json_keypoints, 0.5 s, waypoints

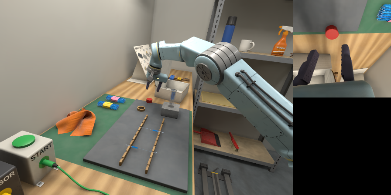R 613 -433 103, 20 -10 -97, 93 32 16, 48. Base. Camera 451 318 364, 20 -90 -39, -96 -25 10
{"arm": {"points": [588.8, -421.5, 220.1, 581.7, -444.2, 97.7, 644.7, -422.6, 108.6]}, "base": [0.0, 0.0, 0.000]}

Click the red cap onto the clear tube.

{"arm": {"points": [602.5, -404.3, 168.7, 593.6, -455.2, 55.2, 652.0, -421.4, 55.5]}, "base": [0.0, -0.1, 0.000]}
